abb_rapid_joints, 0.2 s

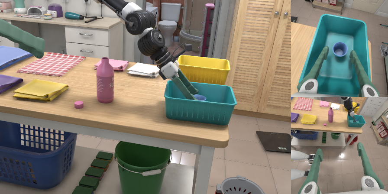R joints 124 44 -72 143 -54 -2 -85, 403 -20 1160, 17 75 -64, 95 4 30, 124. L joints 118 66 -116 90 -24 -18 -69, 715 550 887, 67 4 -74, 6 -100 0, 78. Torso joints 438. Camera 733 -414 1302, -18 89 -41, 97 22 5
T_ROB_R: MoveAbsJ [124.2,43.9,-71.7,143.3,-54.4,-2.1,-84.6], vmax, fine, tool0;
T_ROB_R: g_MoveTo 124.0;
T_ROB_L: MoveAbsJ [117.8,65.7,-115.9,89.5,-24.3,-18.3,-69.1], vmax, fine, tool0;
T_ROB_L: g_MoveTo 77.9;
Set_torso [437.6];

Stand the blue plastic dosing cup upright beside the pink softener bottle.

T_ROB_R: MoveAbsJ [124.3,43.9,-71.6,143.3,-54.4,-2.1,-84.5], vmax, fine, tool0;
T_ROB_L: MoveAbsJ [115.3,63.4,-115.8,85.5,-21.4,-16.8,-69.5], vmax, fine, tool0;
